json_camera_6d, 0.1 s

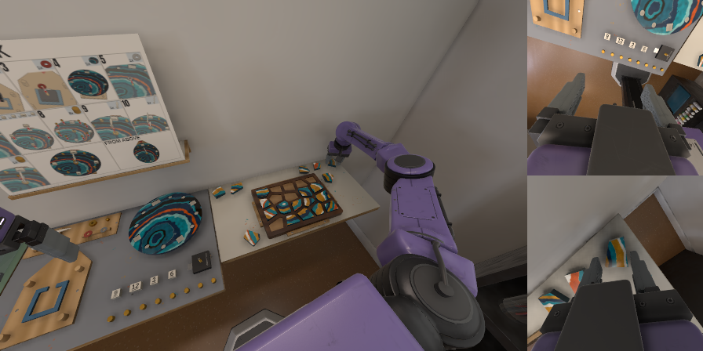R 353 -72 896, 4 51 86, 98 12 -12, 48. L -388 151 294, 0 69 73, 90 -31 30, 94. Base. Camera 629, 0 -69 -73
{"right": {"position": [0.353, -0.072, 0.896], "rotation": [0.168, -0.849, 0.500, 0.985, 0.123, -0.122], "gripper": 0.048}, "left": {"position": [-0.388, 0.151, 0.294], "rotation": [-0.431, -0.654, 0.622, 0.903, -0.312, 0.297], "gripper": 0.094}, "base": [0.000, 0.000, 0.000]}

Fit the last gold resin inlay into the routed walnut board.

{"right": {"position": [0.353, -0.066, 0.903], "rotation": [0.168, -0.850, 0.499, 0.985, 0.123, -0.122], "gripper": 0.048}, "left": {"position": [-0.388, 0.152, 0.293], "rotation": [-0.431, -0.655, 0.621, 0.903, -0.312, 0.297], "gripper": 0.094}, "base": [0.000, 0.000, 0.001]}
